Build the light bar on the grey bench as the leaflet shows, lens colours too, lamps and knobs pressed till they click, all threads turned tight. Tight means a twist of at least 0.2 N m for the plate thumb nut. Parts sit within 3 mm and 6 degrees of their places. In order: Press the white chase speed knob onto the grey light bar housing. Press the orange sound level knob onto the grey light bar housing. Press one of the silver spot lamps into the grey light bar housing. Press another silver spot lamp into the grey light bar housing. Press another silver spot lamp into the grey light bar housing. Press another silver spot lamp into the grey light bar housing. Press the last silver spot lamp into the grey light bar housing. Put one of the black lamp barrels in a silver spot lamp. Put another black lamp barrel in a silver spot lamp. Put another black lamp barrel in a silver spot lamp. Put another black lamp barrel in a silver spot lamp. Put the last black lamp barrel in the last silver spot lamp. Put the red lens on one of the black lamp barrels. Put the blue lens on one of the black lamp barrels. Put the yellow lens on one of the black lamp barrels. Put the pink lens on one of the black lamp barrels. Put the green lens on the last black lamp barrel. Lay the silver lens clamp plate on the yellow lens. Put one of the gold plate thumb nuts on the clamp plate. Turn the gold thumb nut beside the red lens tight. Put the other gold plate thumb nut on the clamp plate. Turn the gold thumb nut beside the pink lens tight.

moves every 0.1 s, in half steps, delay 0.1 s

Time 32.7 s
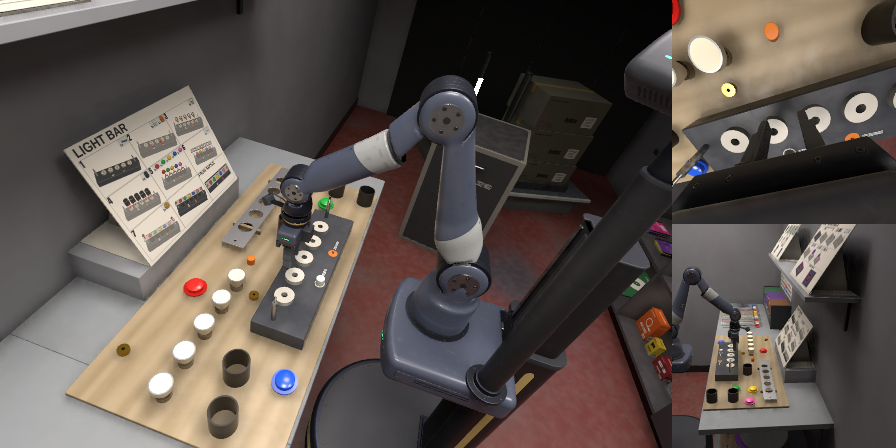C539 R497676421501600499528500596041e556559407

R421532539
R425530537
R439524530
R458516521
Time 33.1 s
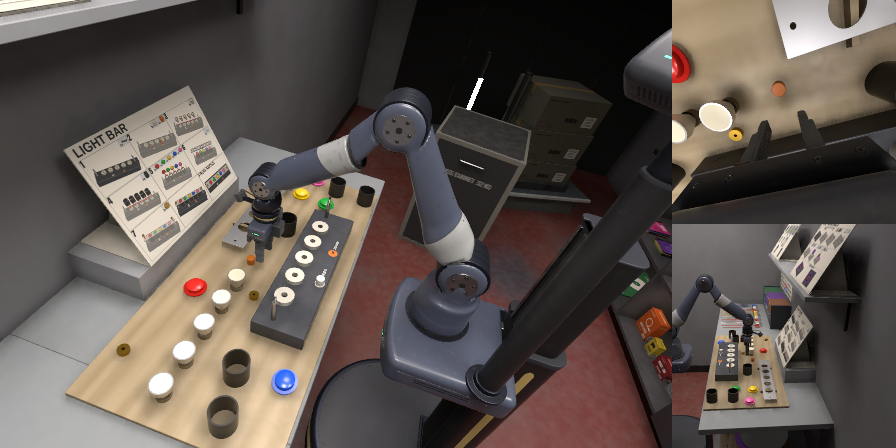C539 R479683430501600499528500596041e540569413

R480506511
R494500504
hold
hold
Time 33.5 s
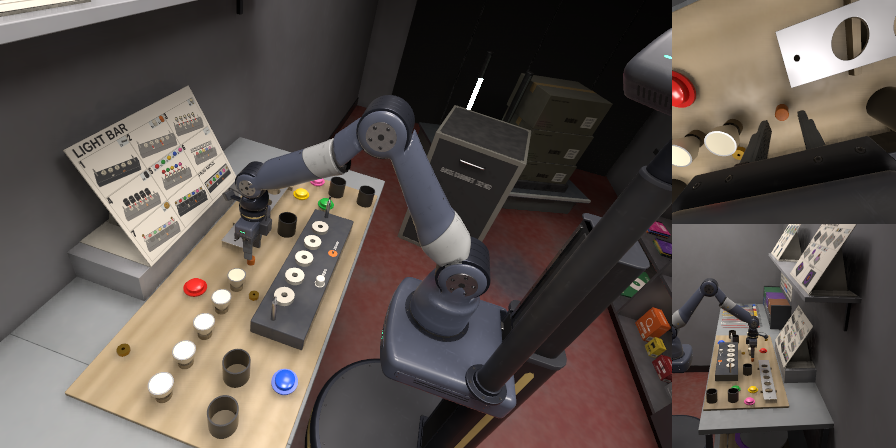C539 R473685433501600500528500596041e536574415

hold
hold
hold
R503498499
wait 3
R500508500
R498520499
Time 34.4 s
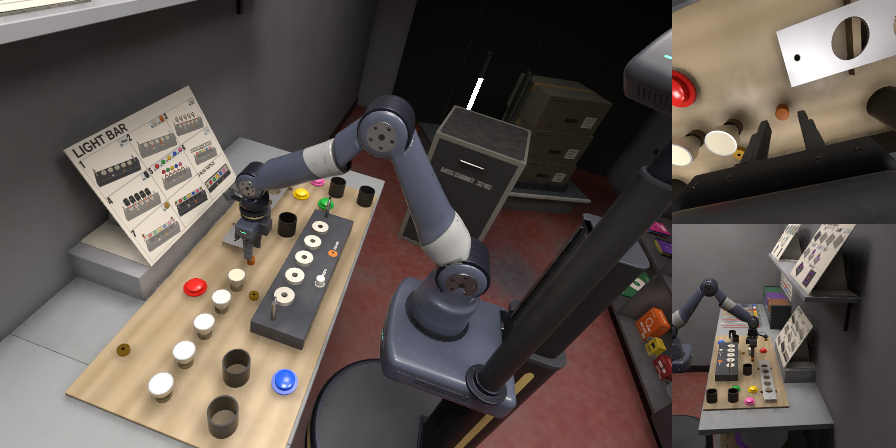C539 R473685433500600500528500596041e536573415

R499532497
R499534497
R500530500
R502518501
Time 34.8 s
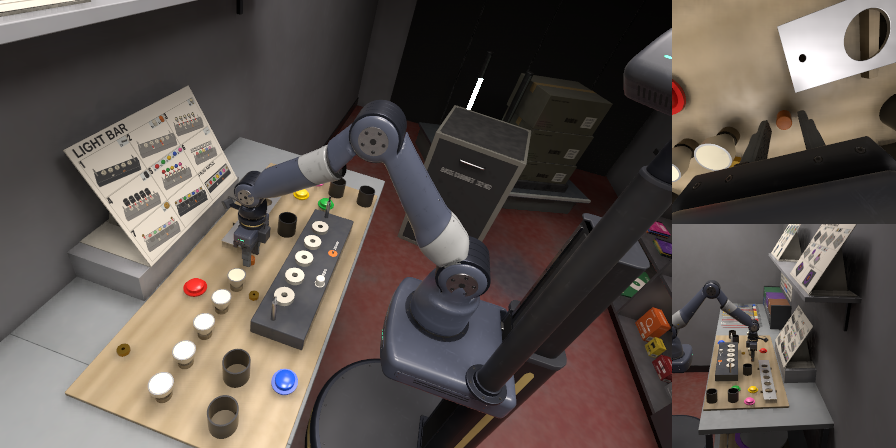C539 R472692432500600500528500596041e533576416

R502508501
hold
hold
R503498499501500503460
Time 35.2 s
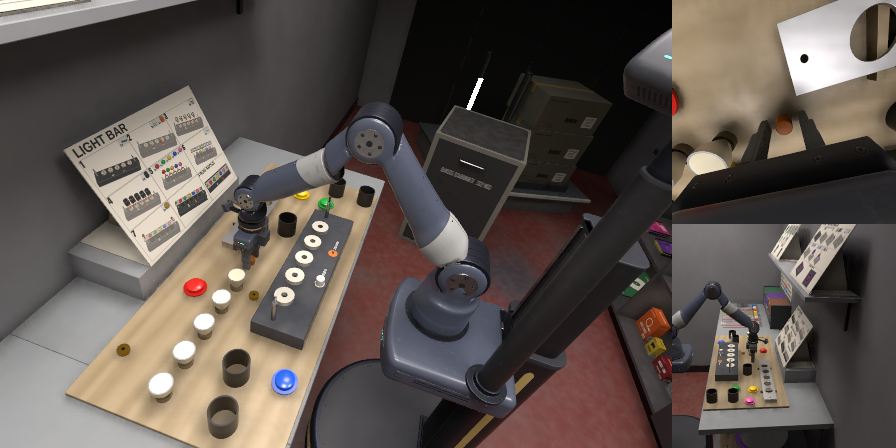C539 R472694432500600500528500596041e531578416

hold
R502498501500500500500
hold
hold
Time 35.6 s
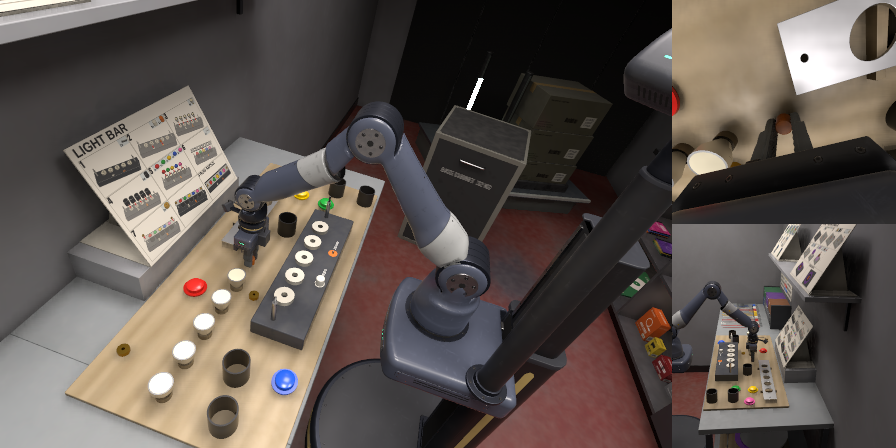C539 R472694432500600500528500596022e532578416

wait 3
R503480499
R506458501
R523432503
R543416506
